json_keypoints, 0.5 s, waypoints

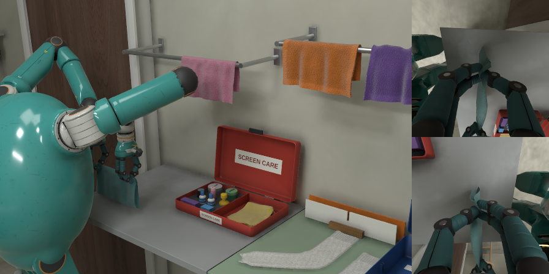R 280 -98 135, 0 0 -100, -100 0 0, 0, tips 0 -10 143, 12 2 146, -12 2 145. L 286 96 136, 0 0 -100, 100 -1 0, 0, tips 0 8 142, 12 -4 144, -12 -3 145. Base. Camera -823 -1491 846, 70 64 -31, 67 -74 -4
{"right": {"points": [280.0, -98.9, 255.3, 290.0, -98.3, 135.3, 270.0, -98.2, 135.3], "thumb": [0.0, -10.0, 143.4], "index": [11.5, 1.7, 145.6], "middle": [-11.5, 2.0, 145.3]}, "left": {"points": [286.0, 96.2, 255.5, 296.4, 95.6, 135.6, 276.4, 95.8, 135.5], "thumb": [0.0, 8.3, 142.4], "index": [11.5, -4.4, 144.5], "middle": [-11.5, -3.2, 144.8]}, "base": [0.0, 0.0, 0.000]}

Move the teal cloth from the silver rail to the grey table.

{"right": {"points": [381.2, -98.7, 172.8, 391.4, -98.0, 52.9, 371.2, -98.0, 52.8], "thumb": [0.0, 7.0, 134.4], "index": [11.5, -12.6, 138.4], "middle": [-11.5, -11.9, 137.5]}, "left": {"points": [386.2, 96.4, 172.2, 397.8, 96.0, 52.3, 377.4, 96.3, 52.1], "thumb": [0.0, -5.9, 134.6], "index": [11.5, 6.9, 139.2], "middle": [-11.5, 9.8, 138.0]}, "base": [0.0, -0.1, 0.000]}
